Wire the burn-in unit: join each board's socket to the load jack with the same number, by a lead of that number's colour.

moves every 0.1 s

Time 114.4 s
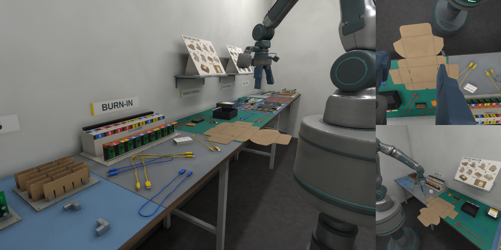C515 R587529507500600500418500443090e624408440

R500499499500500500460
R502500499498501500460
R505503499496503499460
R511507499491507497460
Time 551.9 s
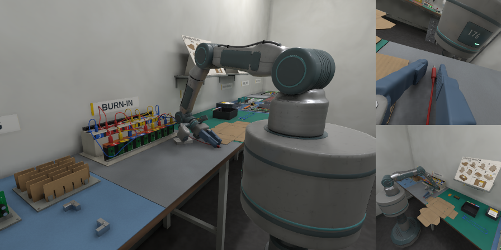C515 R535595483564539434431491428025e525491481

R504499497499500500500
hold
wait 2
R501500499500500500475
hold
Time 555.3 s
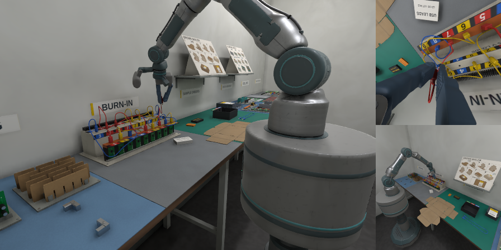C515 R461548518495593535402502479009e526435444

R450500473503494506500
R453502460501491503500
R455503452500490501500
R458504451499490500500
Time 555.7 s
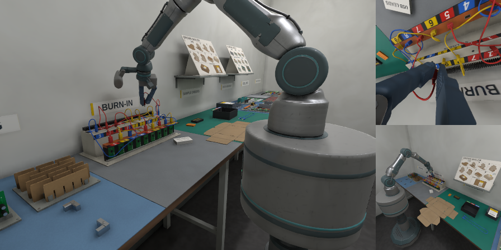C515 R440549504485592537405498469009e518437438

R461508457499491500500
R466512466499492500500
R472516479500494501500
R479520490500496501500
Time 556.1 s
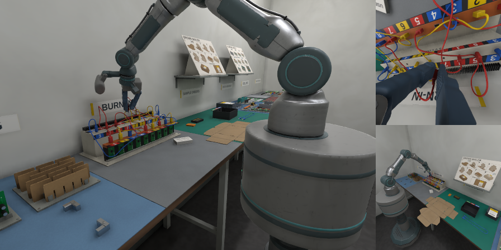C515 R425554489482592535409498458009e510443432

R485521500
R490520504
R495516504
R498511503
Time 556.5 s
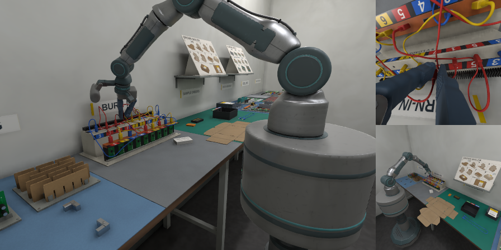C515 R420563489481592534410498457009e505450434

R500505501
R501502500
R501500500
hold
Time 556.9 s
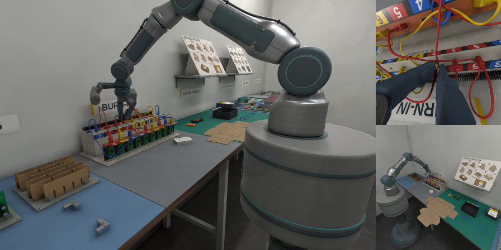C515 R420564490481592534410497457009e504451434

hold
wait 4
R502498501
hold
hold
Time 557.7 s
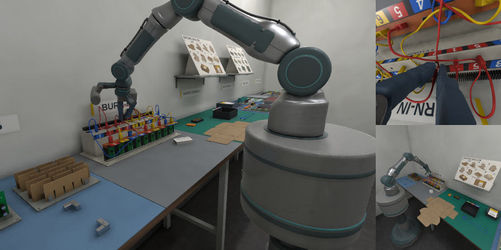C515 R420564490481592534410497457009e504451435

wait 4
R502499499
R503501497
R504502496
R504502497
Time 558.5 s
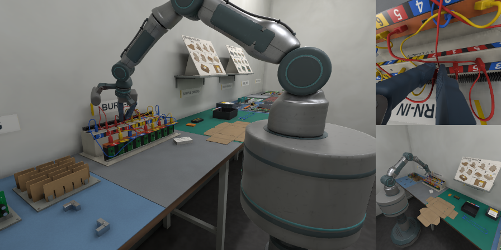C515 R420565489481592534410497457009e504451434

R503502498
R501503499
R501504499
R500503501
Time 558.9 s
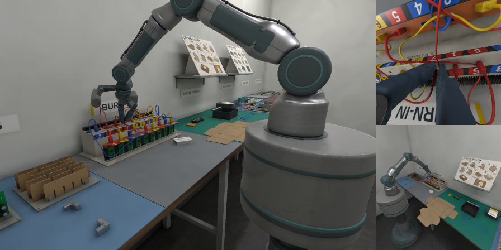C515 R421567489481592534410498457008e504452434

R500502503
R500503503
R501504501
R502505499
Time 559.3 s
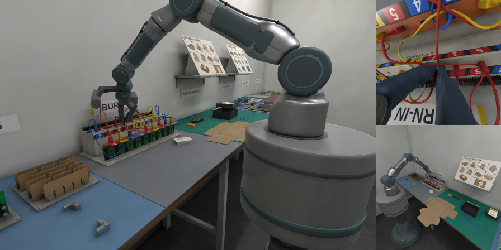C515 R420568490481592535410497457008e503453435

R502507499
R502509499
R501510499
R501511499
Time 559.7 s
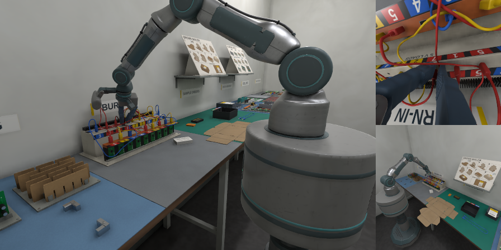C515 R420569490481591535410498457008e502454435

R501513499
R502512499496500499500
R503513498491500496500
R503513497487500493500
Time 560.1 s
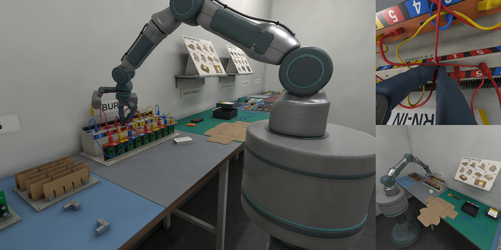C515 R420570490484594529410497457008e502455437

R504512496485500492500
R504512495487500494500
hold
hold
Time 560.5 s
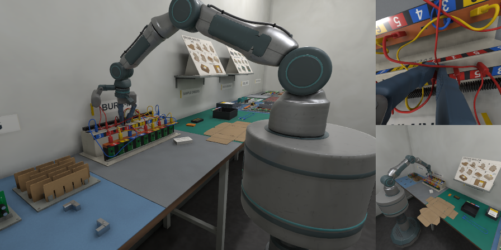C515 R421570489489598517409497458008e501460440

hold
hold
R502508498
R501505499497499499512
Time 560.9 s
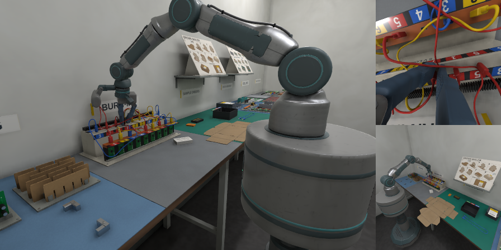C515 R421570489490598517410498458008e501460440

R501504499
hold
R502502499
hold
R502500499
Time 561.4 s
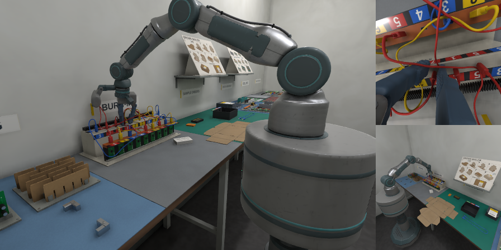C515 R421570489490598515410497457020e501460441

R501497499
hold
hold
R502498500
hold
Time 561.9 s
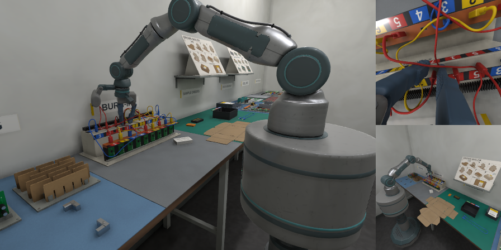C515 R421570488490598514410497457020e501460441

hold
R501498499
R501495499
R501490498
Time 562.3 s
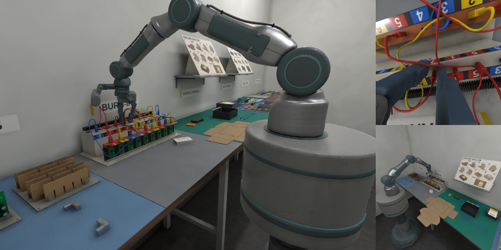C515 R421569488490598514410497457020e502460440

R502484497
R505477495499501500500
R510472494498502500503
R520469491495502499500
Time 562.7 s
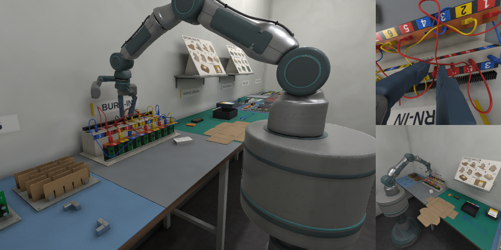C515 R423559486490599513409496458020e504454439

R530468487491504499507
R541470483486506500500
R550474481482508500503
R556480482478510502500
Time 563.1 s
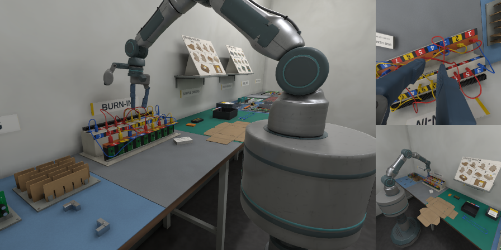C515 R441548479490599493406488469030e516440439

R558486483475513503500
R558492485472516505500
R555496487470519507500
R553499489469522510500
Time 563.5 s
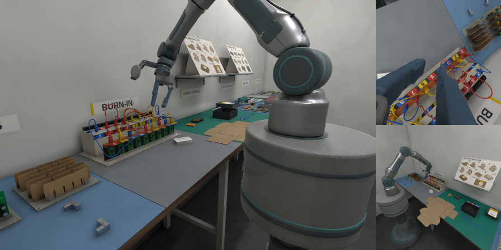C515 R464545474475588459404473500030e532431445

R552501491468525512500
R550501493469529513500
R547500494472530513500
R540500495477528512500
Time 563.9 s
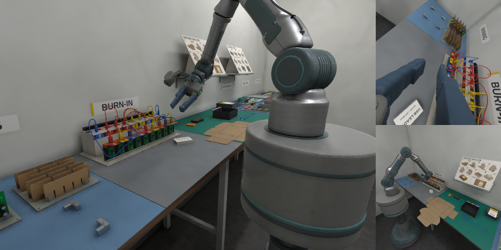C515 R484545472439558446421466552030e548431457

R532500496482524510500
R521500498488517506500
R513500498493511503500
R506499498
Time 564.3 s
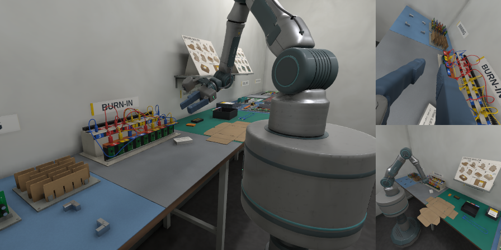C515 R492546472423544454439470573030e557432463

R502499498499501500500
hold
hold
hold
hold
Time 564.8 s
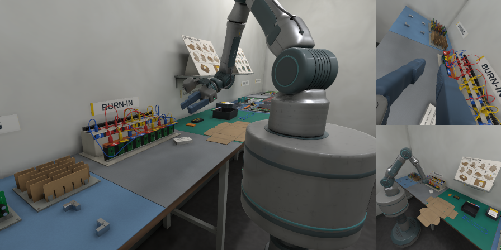C515 R493546472423544454439470573030e558432463

R500499498
hold
R500499498
R500499498
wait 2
B498497500
B492488500
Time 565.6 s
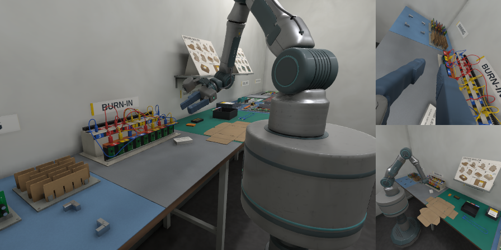C515 R493546472423544454439470573030e558432463

B484476500
B476465499
B470456499
B467451499
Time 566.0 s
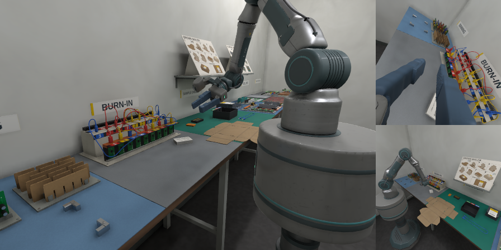C515 R508546477423544454439470573030e573432469

B466450499
B468452499
B472458499
B478468500
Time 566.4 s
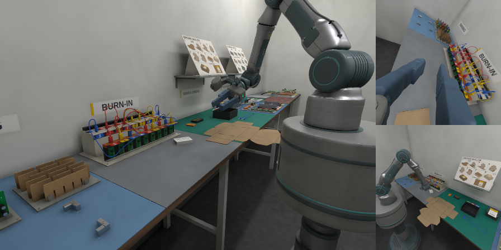C515 R531546487423544454439470574030e596432478

B486480500
B494491500
B499493499
B501487500
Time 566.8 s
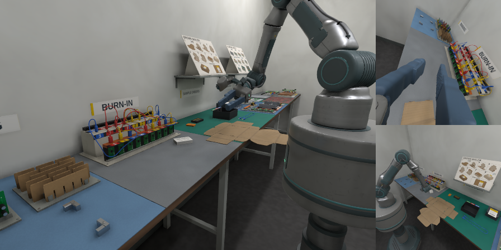C515 R537546489423544454439470574030e602432480

B501478500
B500469500
B500460500
B501452500
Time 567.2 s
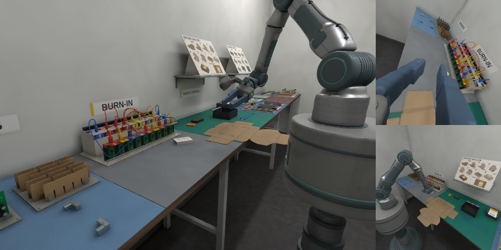C515 R544546499423544454439470574030e609432491

B501446499
B500440499
B500435500
B501431500
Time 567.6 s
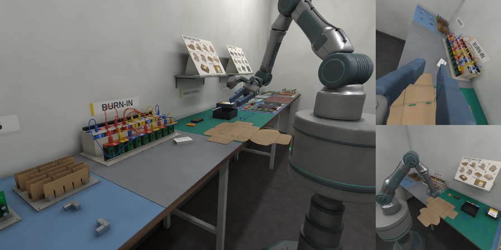C515 R558546520423544454439470574030e623432511

B501429499
B501428499
B500429499
B500430500
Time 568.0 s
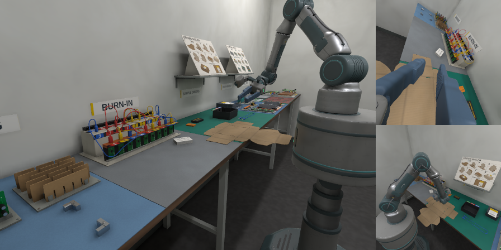C515 R576546546423544454440470574030e641432536

B501432500
B501435499
B501440499
B500446500
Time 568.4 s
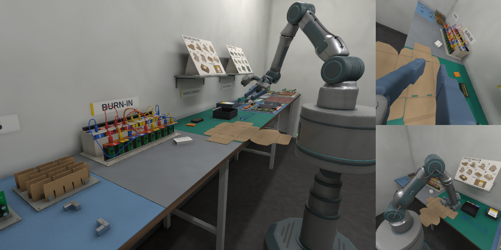C515 R591546569423544454440470574030e656432559

B500453500
B500460499
B501468499
B500477500
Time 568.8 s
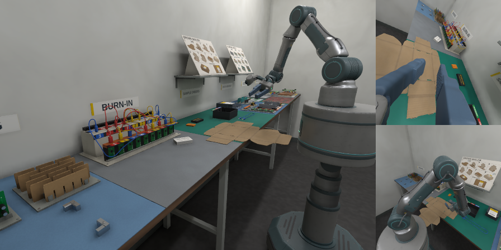C515 R602546583422544455440470574030e666432573

B500487500
B501494500
B506491500
B513481500
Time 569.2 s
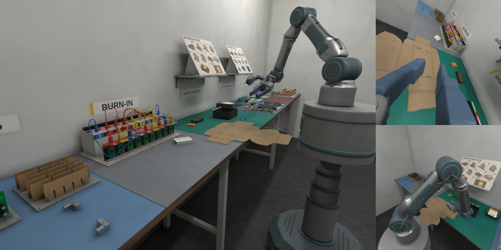C515 R603546586423544455440470574030e668432578

B522468500
B528458500
B532451499
B533449499
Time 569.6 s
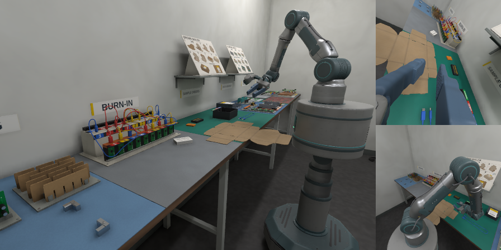C515 R604546607422544455440470574030e669432598

B533451499
B529457500
B523466500
B515477500
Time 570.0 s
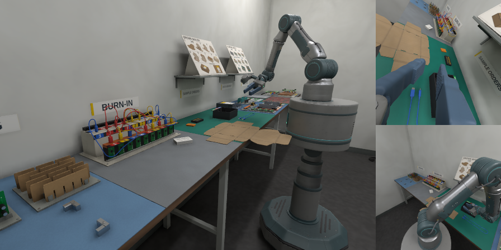C515 R605546630422544455440470574030e670432619

B507489499
hold
hold
hold
